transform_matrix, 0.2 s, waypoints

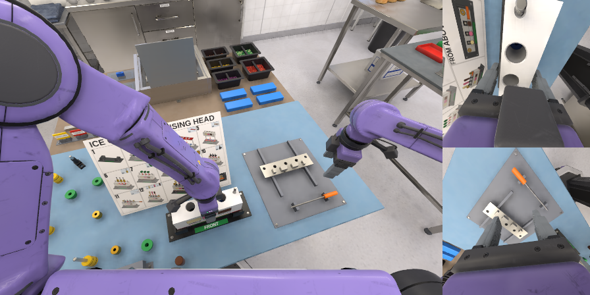R 420 -346 177, 0 0 -100, -95 30 0, 67. L 309 45 96, 0 1 -100, -96 -29 0, 72. Base. Head 0 55. Camera 123 0 693, 57 0 -82, 0 -100 0
right matrix: -0.303 -0.953 0.003 0.420 -0.953 0.303 0.000 -0.346 -0.001 -0.003 -1.000 0.177; gripper: 0.067
left matrix: 0.291 -0.957 -0.004 0.309 -0.957 -0.291 0.007 0.045 -0.007 0.001 -1.000 0.096; gripper: 0.072
base: 0.000 0.000 0.000
head: 0.001 0.958

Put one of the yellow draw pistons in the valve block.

right matrix: -0.303 -0.953 0.003 0.419 -0.953 0.303 0.000 -0.345 -0.001 -0.003 -1.000 0.177
left matrix: 0.291 -0.957 -0.003 0.311 -0.957 -0.291 0.007 0.049 -0.007 0.001 -1.000 0.141
head: 0.001 0.955
